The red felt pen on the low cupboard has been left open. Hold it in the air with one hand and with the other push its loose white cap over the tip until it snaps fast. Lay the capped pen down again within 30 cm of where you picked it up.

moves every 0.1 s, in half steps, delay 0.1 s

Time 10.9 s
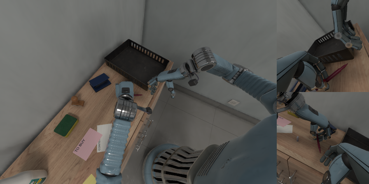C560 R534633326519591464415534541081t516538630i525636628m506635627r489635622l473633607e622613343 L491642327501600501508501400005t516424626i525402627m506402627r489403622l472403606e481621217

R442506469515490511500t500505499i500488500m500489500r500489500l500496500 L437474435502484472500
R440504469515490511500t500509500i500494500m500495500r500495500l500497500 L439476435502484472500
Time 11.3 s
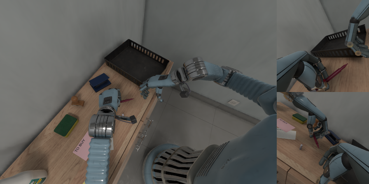C560 R520634320515596475410523537060t516547628i525624627m506623627r489623622l473626606e610616342 L479637313521598505521500402005t516424626i525402627m506402627r489403622l472403606e479617201

R442506469515490513500t500500501i500496500m500497500 L439486437502480468500
R444506470515490511500t500502500i500499500m500499500 L441490437502482468500
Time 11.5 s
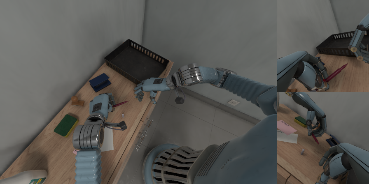C560 R514635317511598482408517535051t516555628i525622627m506622627r489622622l473625606e605617340 L472635306532594508528499404005t516424626i525402627m506403627r489403622l472403606e480615195

R448508472513492511500t500502500i500499500 L443492437502482470500
R450510474511492509500t500507499i500497500m500499500 L443492437502480470500
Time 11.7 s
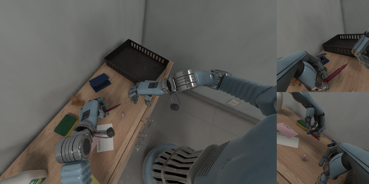C560 R507636314508599488406512532051t516554628i525621627m506621627r489622622l473625606e600618339 L466633300543590512534496406005t516424626i525402627m506403627r489403622l472403606e481614189

R454514476510494507500t500501499i500501500m500501500 L443492437502480468500
R458514479510494507500t500500499i500501500 L443492437502480468500
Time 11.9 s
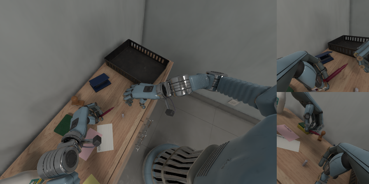C560 R502637312506600492405508530046t516558628i525619627m506620627r489622622l473625606e596619337 L460632293552584516541492409005t516424626i525402627m506403627r489403622l472403606e482613185

R460514479508494507500t500499500 L446494442502482472500
R462516479506496506500 L456494450502486476500
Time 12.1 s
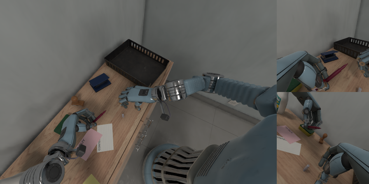C560 R497639310504600496404505528047t516558627i525621627m506621627r489622622l473625606e593620335 L454631287560577522546488412005t516424626i525402627m506403627r489403622l472403606e483612182

R463516483506498506500 L469496463501490482500
R469512486504498504500 L480496476501492488500
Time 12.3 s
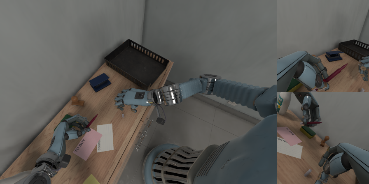C560 R492641308502600498404502527047t516557627i525621627m506622627r489622622l473625606e590621333 L450630282566571525549485414005t516424626i525402627m506403627r489403622l472403606e484612181

R479508488504498502500 L491498489
R487506493502498502500
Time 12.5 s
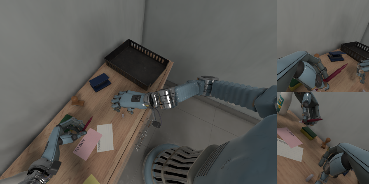C560 R489642306501600499403501526048t516557627i525621627m506622627r489622622l473625606e588621332 L448630280568568527551483416005t516424626i525402627m506403627r489403622l472403606e484611180

R494502498 L500500500
hold
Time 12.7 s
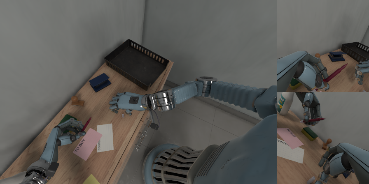C560 R488643306500600500403500526048t516557627i525621627m506622627r489622622l473625606e587622332 L448630280568568527551483416005t516424626i525402627m506403627r489403622l472403606e484611180

hold
hold
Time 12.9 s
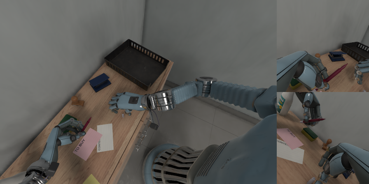C560 R488643306500600500403500526048t516557627i525621627m506622627r489622622l473625606e588622332 L448630280567569527551483416005t516424626i525402627m506403627r489403622l472403606e484611180

R500506500t500505499i500495500m500495500r500495500l500495500
R500514500 Lm500501500r500501500
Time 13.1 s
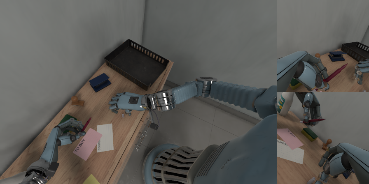C560 R488643306500600500403500526045t516558627i525620627m506620627r489621622l473623606e588622332 L448630280567569527551483416005t516424626i525402627m506403627r489403622l472403606e484611180

R500526500502500500500t500505499i500495500m500495500r500495500l500495500 Lt500494498i500504499
R502534500t500505499i500495500m500495500r500495500l500495500 Lt500495498
